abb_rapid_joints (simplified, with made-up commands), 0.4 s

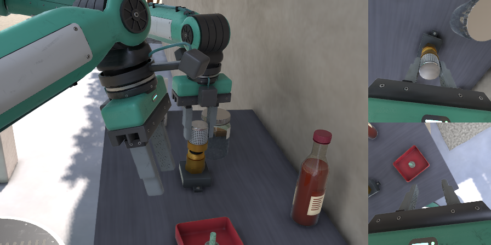R joints 61 80 -50 127 -104 96 66, 480 -430 202, 28 -13 -95, -40 -92 1, 51. L joints 81 -7 -80 66 78 -96 168, 599 -161 118, 0 0 -100, 99 11 0, 38. Torso joints 464. Base. Camera 414 -867 495, 19 88 -44, 98 -19 4
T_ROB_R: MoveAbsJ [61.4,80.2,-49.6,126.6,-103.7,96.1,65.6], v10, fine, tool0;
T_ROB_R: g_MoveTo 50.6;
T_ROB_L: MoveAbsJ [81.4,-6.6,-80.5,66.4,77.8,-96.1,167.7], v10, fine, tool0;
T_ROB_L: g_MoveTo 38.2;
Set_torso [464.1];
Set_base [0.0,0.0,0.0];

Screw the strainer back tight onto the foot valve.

T_ROB_R: MoveAbsJ [61.3,80.3,-49.6,126.5,-103.7,96.0,65.5], v10, fine, tool0;
T_ROB_L: MoveAbsJ [79.8,-6.5,-81.2,66.2,76.6,-94.7,167.3], v50, fine, tool0;
T_ROB_L: g_MoveTo 28.4;
Set_base [0.0,-0.1,0.0];
